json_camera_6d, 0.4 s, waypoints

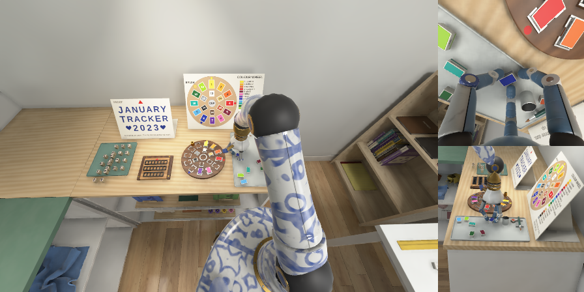R 98 42 850, 1 57 82, -15 -81 57, 29, tips 0 -23 146, 20 11 146, -20 11 146. Base. Camera 745, 0 -57 -82
{"arm": {"position": [0.098, 0.042, 0.850], "rotation": [-0.988, 0.129, -0.079, -0.151, -0.810, 0.567], "gripper": 0.029, "thumb": [0.000, -0.023, 0.146], "index": [0.020, 0.011, 0.146], "middle": [-0.020, 0.011, 0.146]}, "base": [0.000, 0.000, 0.000]}

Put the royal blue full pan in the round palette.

{"arm": {"position": [0.098, 0.042, 0.849], "rotation": [-0.989, 0.129, -0.079, -0.151, -0.810, 0.567], "gripper": 0.020, "thumb": [0.000, -0.016, 0.146], "index": [0.016, 0.009, 0.146], "middle": [-0.016, 0.009, 0.146]}, "base": [0.000, 0.000, 0.000]}
